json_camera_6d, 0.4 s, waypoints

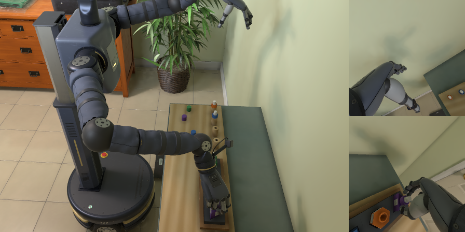R 142 293 995, -2 75 66, 48 59 -65, 32, tips 15 23 124, 24 71 125, 7 71 125, -10 40 66, -22 40 59. L 249 -377 1236, -2 75 66, -100 -3 1, 96, tips 15 12 123, 21 -106 124, 4 -106 125, -13 -107 122, -28 -104 102. Base. Camera 985, 2 -75 -66
{"right": {"position": [0.142, 0.293, 0.995], "rotation": [0.877, -0.305, 0.371, 0.480, 0.589, -0.650], "gripper": 0.032, "thumb": [0.015, 0.023, 0.124], "index": [0.024, 0.071, 0.125], "middle": [0.007, 0.071, 0.125], "ring": [-0.010, 0.040, 0.066], "little": [-0.022, 0.040, 0.059]}, "left": {"position": [0.249, -0.377, 1.236], "rotation": [-0.026, 0.663, -0.748, -1.000, -0.030, 0.008], "gripper": 0.096, "thumb": [0.015, 0.012, 0.123], "index": [0.021, -0.106, 0.124], "middle": [0.004, -0.106, 0.125], "ring": [-0.013, -0.107, 0.122], "little": [-0.028, -0.104, 0.102]}, "base": [0.000, 0.000, 0.000]}

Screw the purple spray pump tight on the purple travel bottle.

{"right": {"position": [0.141, 0.293, 0.994], "rotation": [0.401, -0.604, 0.689, 0.916, 0.280, -0.287], "gripper": 0.032, "thumb": [0.014, 0.023, 0.124], "index": [0.024, 0.070, 0.125], "middle": [0.007, 0.070, 0.125], "ring": [-0.010, 0.040, 0.065], "little": [-0.021, 0.039, 0.059]}, "left": {"position": [0.249, -0.377, 1.236], "rotation": [-0.026, 0.663, -0.748, -1.000, -0.029, 0.008], "gripper": 0.096, "thumb": [0.015, 0.012, 0.123], "index": [0.021, -0.106, 0.124], "middle": [0.004, -0.106, 0.125], "ring": [-0.013, -0.107, 0.122], "little": [-0.028, -0.104, 0.102]}, "base": [0.000, 0.000, 0.000]}
